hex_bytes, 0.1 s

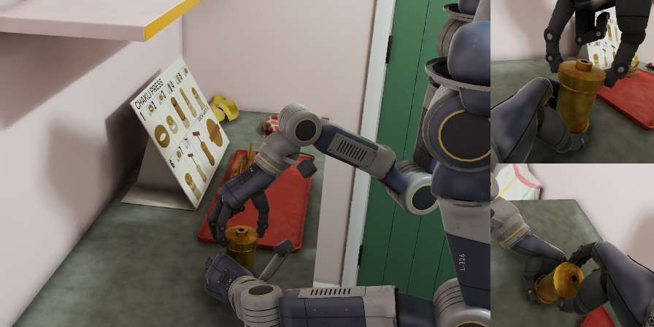R 9 596 919, 1 100 -1, -94 0 -33, 58, tips 15 10 124, 24 83 126, 7 83 125, -10 43 56, -22 42 51. L 13 686 922, 27 61 74, 84 23 -49, 58, tips 15 -9 124, 21 -81 125, 4 -85 125, -13 -82 122, -27 -80 109. Base. Camera 1511, 1 44 90, 100 -3 0

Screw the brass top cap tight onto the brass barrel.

8008008007F1810A8A8C18008008008008008008008008008008008008008008008008008008008008008C9800800800800800800800800800800800800800800800800800800
